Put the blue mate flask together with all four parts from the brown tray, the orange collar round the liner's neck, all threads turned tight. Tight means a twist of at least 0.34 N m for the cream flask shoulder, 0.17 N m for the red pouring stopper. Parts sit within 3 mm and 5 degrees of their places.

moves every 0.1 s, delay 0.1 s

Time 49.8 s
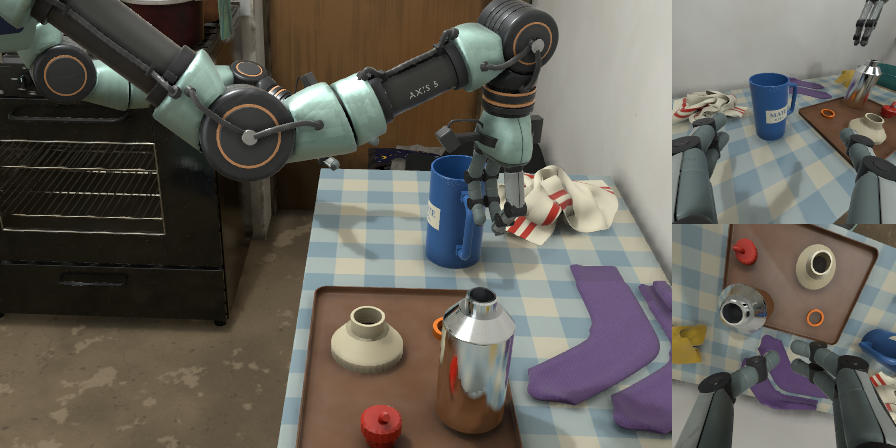C529 R551620466500600500472500596013t500485644i512516645m488516645e477581443 L510639562581529450447500415125t500572645i512430647m488430647e391604560

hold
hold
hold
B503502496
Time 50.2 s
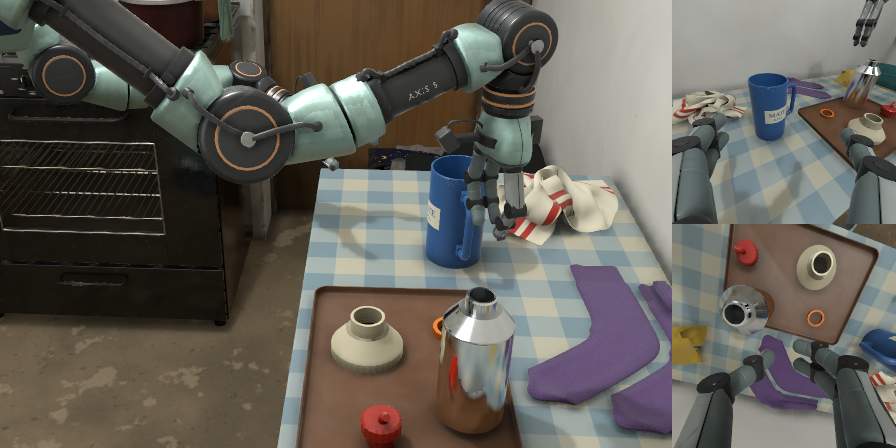C529 R551620465500600500472500596021t500481646i512518646m488518646e477581444 L510639562581529450447500415125t500572645i512430647m488430647e391604560

B514509486
B528518472
B539525460
B545528455
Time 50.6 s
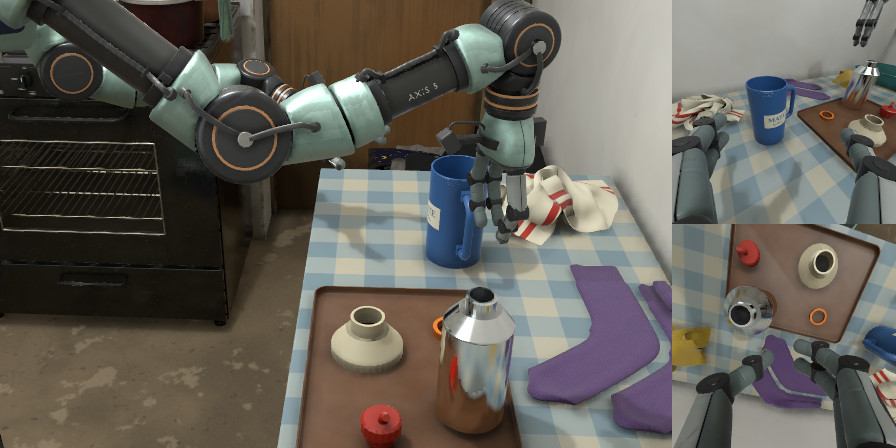C529 R553619462501600501478499597021t500480646i512518647m488518646e479581447 L517638560579529446443501418125t500572645i512430647m488430647e402604568

B545528455
B537523462
B526516473
hold
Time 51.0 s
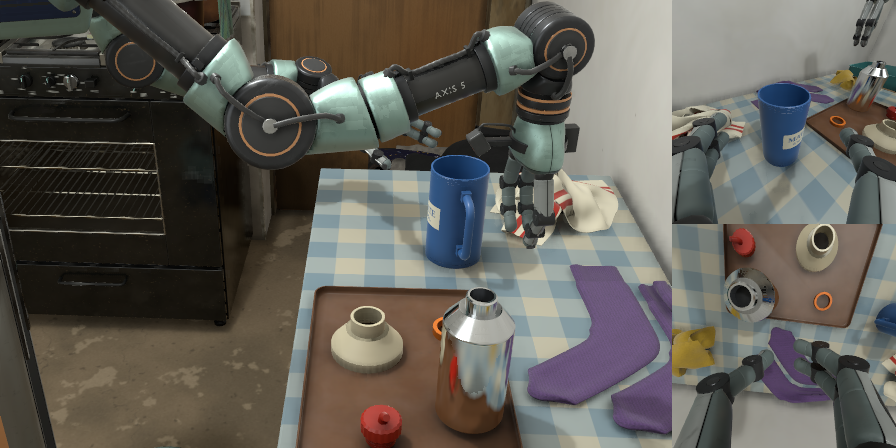C529 R562620461500600500489500599021t500480646i512518647m488518646e483581450 L537640563571529436434499425125t500572645i512430647m488430647e419604580

hold
hold
hold
hold
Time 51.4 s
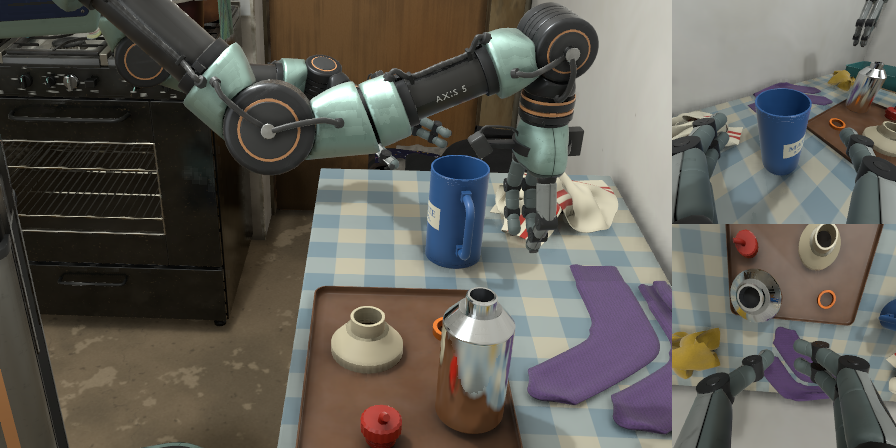C529 R560619458500600501490500600021t500480646i512518647m488518646e483581450 L536639560571529436433500426125t500572645i512430647m488430647e419604580

hold
hold
hold
hold
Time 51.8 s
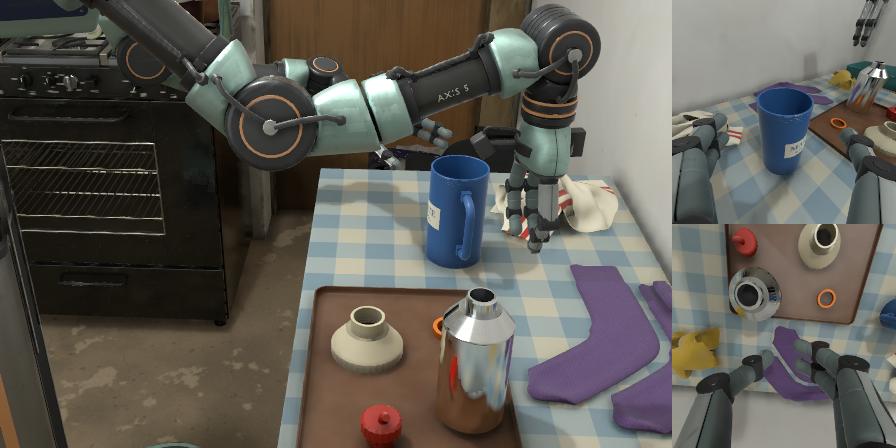C529 R562620459500600500490500600021t500480646i512518647m488518646e484581450 L538640561571529436433500426125t500572645i512430647m488430647e420604580

hold
R497498499
R494496497t500491500i500509500m500509500
R488495491500499500500t500483500i500517500m500518500
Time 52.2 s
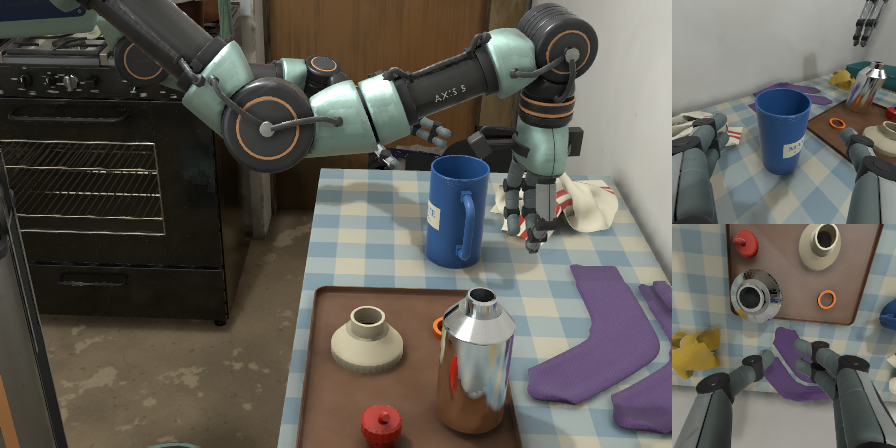C529 R560620458500600500490500600022t500480646i512519647m488518647e483581449 L537639561571529436433500426125t500572645i512430647m488430647e420604580

R478501481500498500500t500482500i500518500m500518500
R469508474500497500500
R468512474
R472512479500498500500
